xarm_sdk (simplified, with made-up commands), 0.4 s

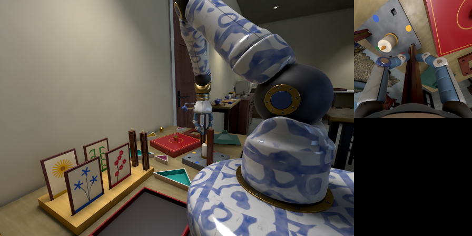R 352 -350 127, 0 0 -100, 29 -96 0, 17, tips 0 -16 147, 12 8 146, -16 9 147. Base. Camera 93 342 364, 49 -84 -23, -87 -49 -3
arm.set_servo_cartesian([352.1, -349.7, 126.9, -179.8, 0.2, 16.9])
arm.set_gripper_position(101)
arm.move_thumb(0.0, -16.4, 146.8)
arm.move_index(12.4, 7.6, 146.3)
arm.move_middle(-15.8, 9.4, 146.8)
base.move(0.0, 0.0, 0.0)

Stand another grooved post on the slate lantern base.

arm.set_servo_cartesian([353.0, -349.5, 114.6, -180.4, 0.0, 17.3])
arm.set_gripper_position(11)
arm.move_thumb(0.0, -6.3, 142.1)
arm.move_index(3.4, 0.6, 141.3)
arm.move_middle(-5.4, 0.0, 140.8)
